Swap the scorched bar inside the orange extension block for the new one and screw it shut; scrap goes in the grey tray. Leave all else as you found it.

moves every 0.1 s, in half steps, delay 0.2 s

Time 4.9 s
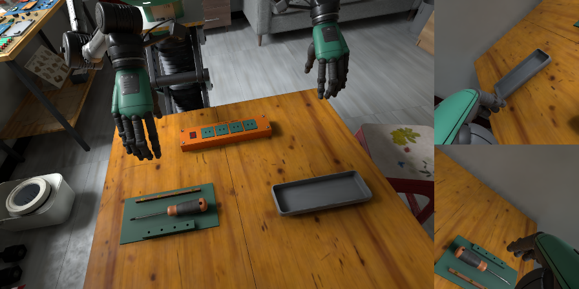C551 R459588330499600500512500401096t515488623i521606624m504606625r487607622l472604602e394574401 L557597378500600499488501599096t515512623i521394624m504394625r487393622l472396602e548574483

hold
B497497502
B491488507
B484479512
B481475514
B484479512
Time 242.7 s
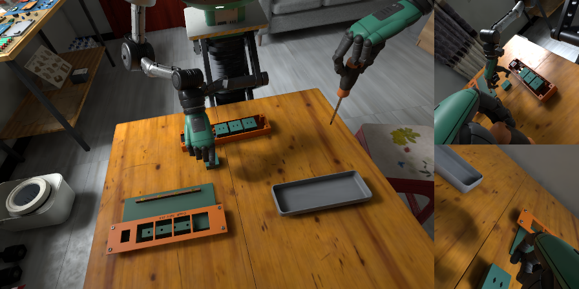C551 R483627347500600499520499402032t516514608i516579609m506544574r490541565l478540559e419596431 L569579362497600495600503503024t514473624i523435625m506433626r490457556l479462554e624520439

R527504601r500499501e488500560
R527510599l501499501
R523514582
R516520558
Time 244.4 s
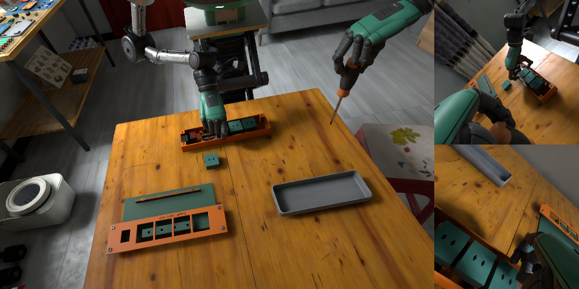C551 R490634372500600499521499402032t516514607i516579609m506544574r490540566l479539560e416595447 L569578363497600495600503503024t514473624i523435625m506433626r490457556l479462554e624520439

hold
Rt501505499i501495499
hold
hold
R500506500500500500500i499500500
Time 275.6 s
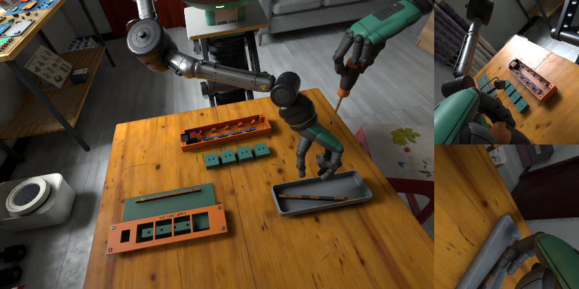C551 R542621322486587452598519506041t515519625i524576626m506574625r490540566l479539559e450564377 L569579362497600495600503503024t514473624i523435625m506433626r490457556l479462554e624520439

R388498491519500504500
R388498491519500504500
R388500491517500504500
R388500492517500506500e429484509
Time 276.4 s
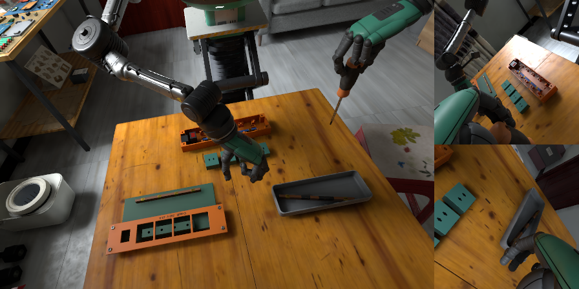C551 R495621320481595474597522511045t515517624i524578626m506577625r490540566l479539559e419561380 L569579362497600495600503503024t514473624i523435625m506433626r490457556l479462554e624520439

R388500491517500504500
R388500491517500504500
R388498491517500504500
R392502492517500504500
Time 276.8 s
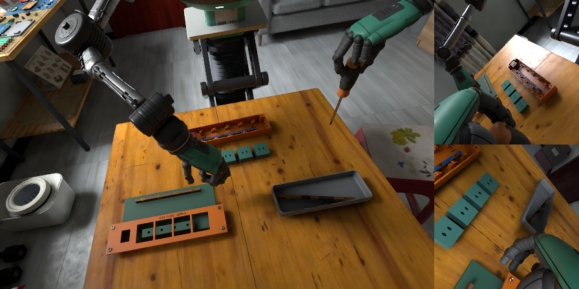C551 R475621318479596484596523514046t515517624i524578626m506577625r490540566l479539559e410558383 L569579362497600495600503503024t514473624i523435625m506433626r490457556l479462554e624520439

R402508493515500504500
R417518495513500504500
R447530497508500503500
R476538499504500501500
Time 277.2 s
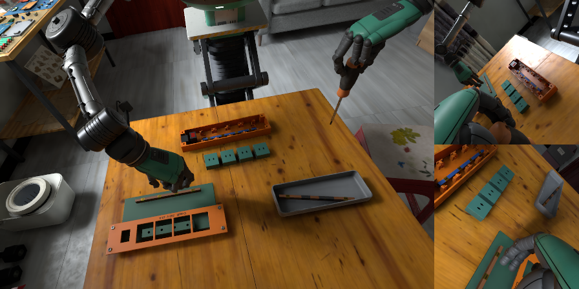C551 R455622317477597494596524516046t515517624i524578626m506577625r490540566l479539559e406557385 L569578362497600495600503503024t514473624i523435625m506433626r490457556l479462554e624520439

R496526501
R498510500500500502500
hold
hold
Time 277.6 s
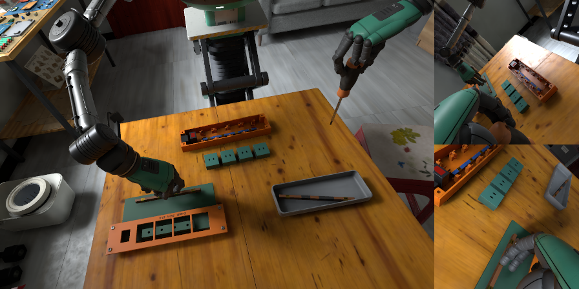C551 R451628317476597496596524517046t515517624i524578626m506577625r490540566l479539559e407558385 L569579362497600495600503503024t514473624i523435625m506433626r490457556l479462554e624520439

hold
hold
R502498500
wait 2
R500498500
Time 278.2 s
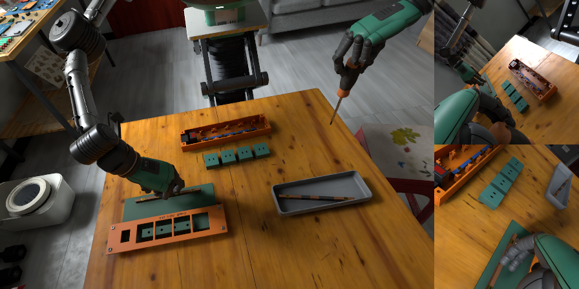C551 R452627317476597496595524517046t515517624i524578626m506577625r490540566l479539559e407558385 L569579362497600495600503503024t514473624i523435625m506433626r490457556l479462554e624520439

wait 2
R498508500
R496516501498500500500
R496520503
R496518503498500500500e498498500
R498514502e500498500
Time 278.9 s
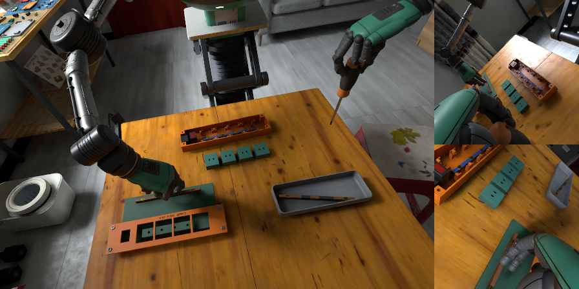C551 R451630317476597495595525517046t515517624i524578626m506577625r490540566l479539559e407559386 L569579362497600495600503503024t514473624i523435625m506433626r490457556l479462554e624520439

R498508500
R500504500
R500502500
R500502500
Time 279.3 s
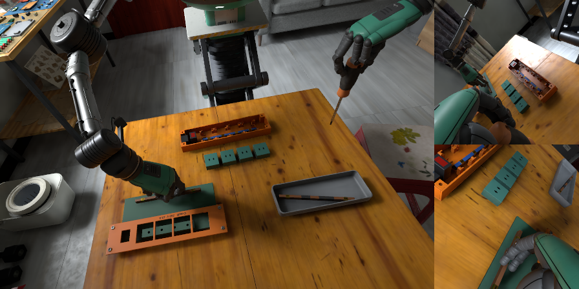C551 R451632317476597495595525517046t515517624i524578626m506577625r490540566l479539559e407559386 L569579362497600495600503503024t514473624i523435625m506433626r490457556l479462554e624520439

hold
R500502500
R500504500
hold
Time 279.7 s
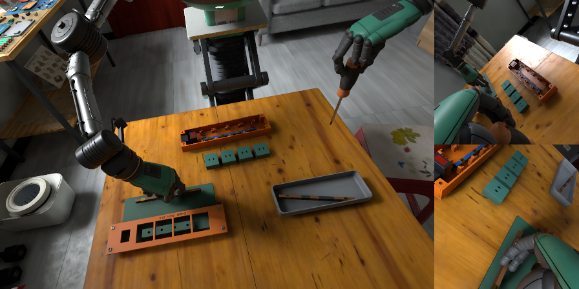C551 R451632317476597495595525517045t515517624i524577626m506577625r490540566l479539559e408559386 L569579362497600495600503503024t514473624i523435625m506433626r490457556l479462554e624520439

R500504500i500500499
hold
Rm501501501
hold
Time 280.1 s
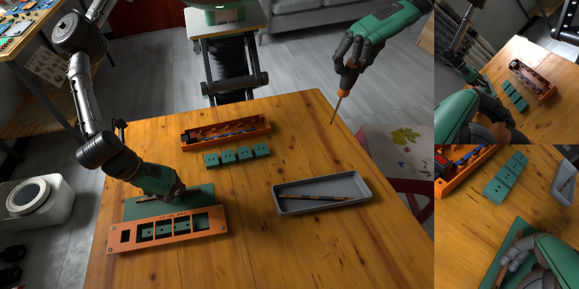C551 R451633317476597495595524517045t515517624i524577625m506577625r490540566l479539559e408559385 L569579362497600495600503503024t514473624i523435625m506433626r490457556l479462554e624520439

Ri499501501
hold
R498504500
R498506500
R498508500
R498508500m500502500
R500508500
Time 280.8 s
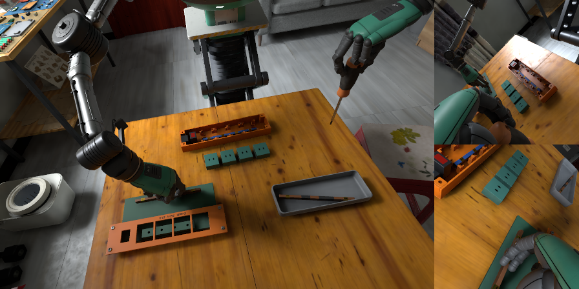C551 R451634317476597495596524517045t515517624i524577625m506577625r490540566l479539559e408559385 L569578362497600495600503503024t514473624i523435625m506433626r490457556l479462554e624520439

R500506500
hold
Ri499501500
hold
hold
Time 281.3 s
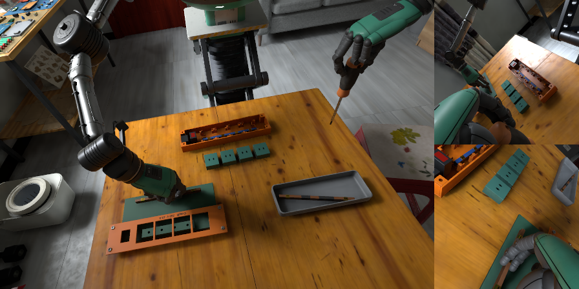C551 R451634317476597495596524517046t515517624i524577625m506577625r490540566l479539559e408560385 L569578362497600495600503503024t514473624i523435625m506433626r490457556l479462554e624520439

R498496500m501501501
R500490502
R500486500
R500482500
R500474500m501499500
R500468500m501499499
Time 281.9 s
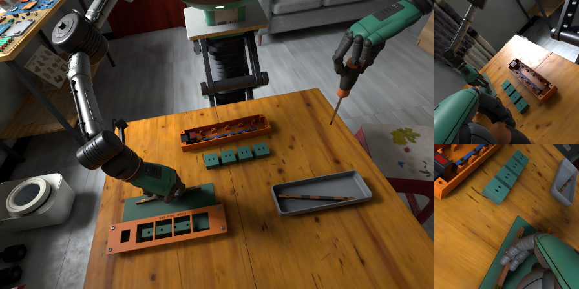C551 R451632317476597495595525517047t515517624i524578626m506579626r490540566l479539559e407559386 L569579362497600495600503503024t514473624i523435625m506433626r490457556l479462554e624520439

R500464500i499499500m501498499
R500464500
R500476500
R500490500
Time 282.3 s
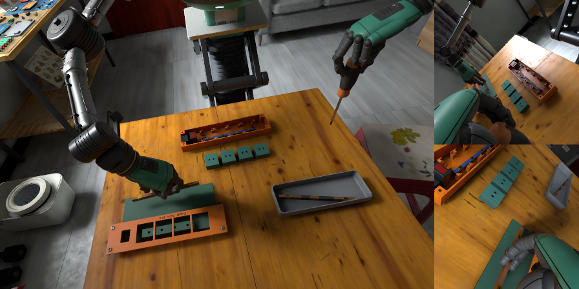C551 R451625317476597495595525517046t515516624i524577626m506578625r490540566l479539559e405557386 L569578362497600495600503503024t514473624i523435625m506433626r490457556l479462554e624520439

hold
hold
R513498519498500500500
R525496537496500499500
R540494557494500499500m501499500
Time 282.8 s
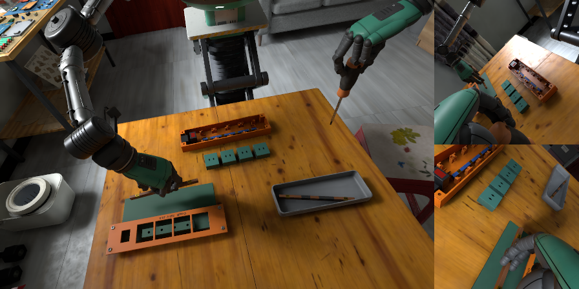C551 R451624317476597495595525517046t515516624i524577626m506578625r490540566l479539559e404556386 L569579362497600495600503503024t514473624i523435625m506433626r490457556l479462554e624520439

R550492570494502497500
R557492581493502495500
R560492587491502495500e466492531
R564492588491502495500e471492526
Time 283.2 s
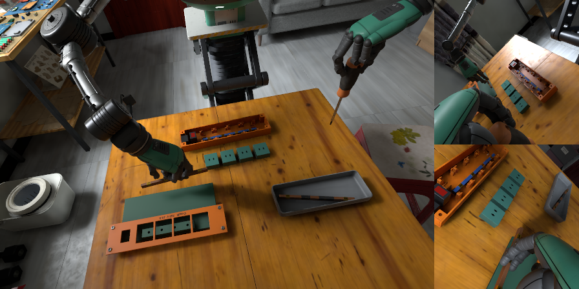C551 R461623331477597490596524515046t515516624i524577626m506578625r490540566l479539559e397557393 L569579362497600495600503503024t514473624i523435625m506433626r490457556l479462554e624520439

R564492588491502495500
R562494591493502495500i499501499m501498499
R562492591493502495500
R564492590491500495500i499501500
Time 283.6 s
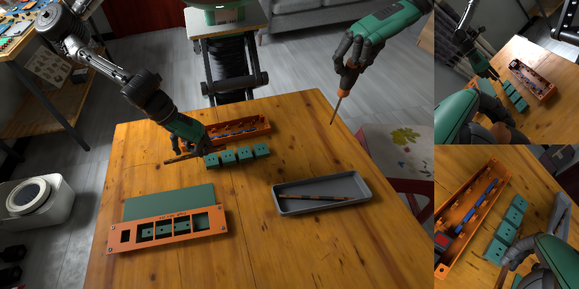C551 R474621349480597483597522511045t515516624i524577625m506577625r490540566l479539559e392556398 L569579362497600495600503503024t514473624i523435625m506433626r490457556l479462554e624520439

R564492588491500495500m501499500
R560496587493502495500
R555500580493502495500
R542516561494500497500i499501500m501499500
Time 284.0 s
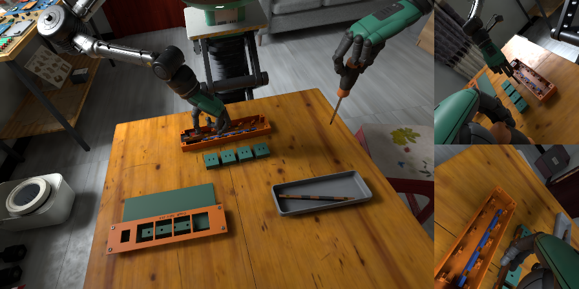C551 R487620367483596478598519509045t515516624i524577625m506577625r490540566l479539559e393559399 L569578362497600495600503503024t514473624i523435625m506433626r490457556l479462554e624520439

R527532539496500499500
R513540519
R505538507
R500524500
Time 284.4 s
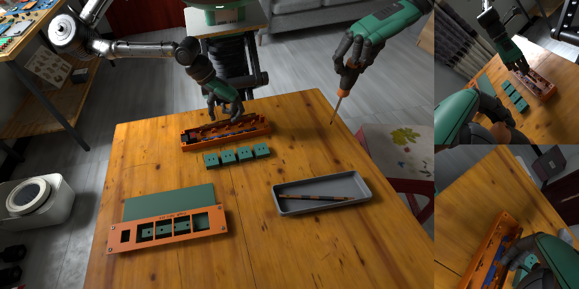C551 R493625376485596475598518508046t515516624i524577625m506577625r490540566l479539559e395565401 L569579362497600495600503503024t514473624i523435625m506433626r490457556l479462554e624520439

hold
hold
hold
R498514500498500498500
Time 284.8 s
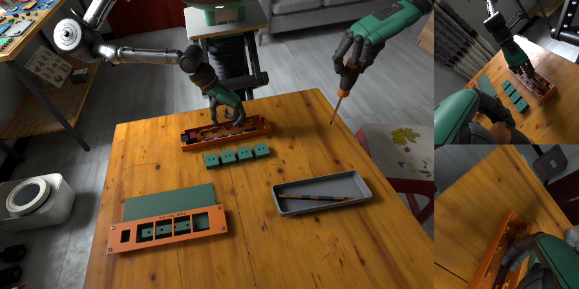C551 R493628376485596475598518508046t515516624i524577625m506577625r490540566l479539559e396566401 L569578362497600495600503503024t514473624i523435625m506433626r490457556l479462554e624520439

R496526499497498496500
R494526501499498494500
R496514501501500494500
R498506502501502494500i499501501
R500502502
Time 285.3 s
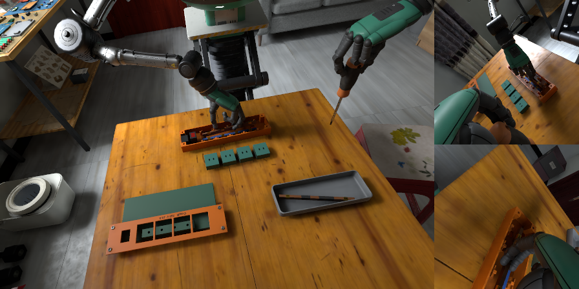C551 R493632376488596474598515509046t515516624i524577625m506577625r490540566l479539559e395567403 L569579362497600495600503503024t514473624i523435625m506433626r490457556l479462554e624520439

R499502504500504498500m500499500
R499502504
R498502502502502500500
R496502499i499501499
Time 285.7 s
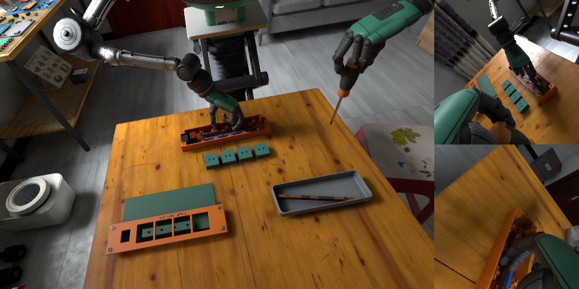C551 R493633376489596475599513507046t515516624i524578626m506578625r490540566l479539559e394567404 L569579362497600495600503503024t514473624i523435625m506433626r490457556l479462554e624520439

R496504497503498504500
R496506497501498506500
R498508498499498508500m501498500
R498508498497500510500t501498501
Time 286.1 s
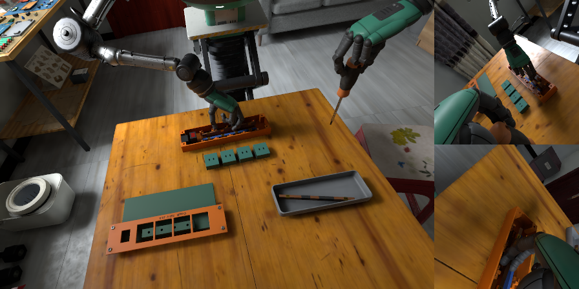C551 R492633376488596476599514508045t515517624i523578625m506578625r490540566l479539559e395567403 L569578362497600495600503503024t514473624i523435625m506433626r490457556l479462554e624520439

R498508500499498508500i499500500
R498508500i499500500
R498508500500496500500i500500501
R498508500500496502500t502498500i500501500m501499499
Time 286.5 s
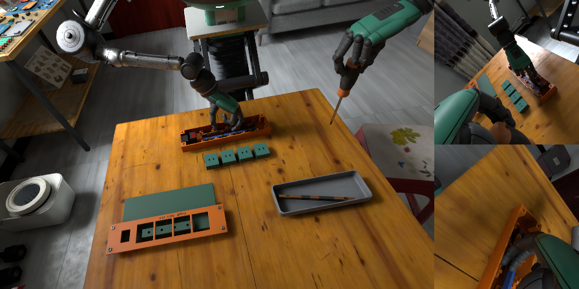C551 R492634376482595475598520509045t514517625i523577625m506577626r490540566l479539559e397568402 L569579362497600495600503503024t514473624i523435625m506433626r490457556l479462554e624520439

R497508496509498505500
R499506494517500506500m501499499
R499506494515502504500
Rt501500500
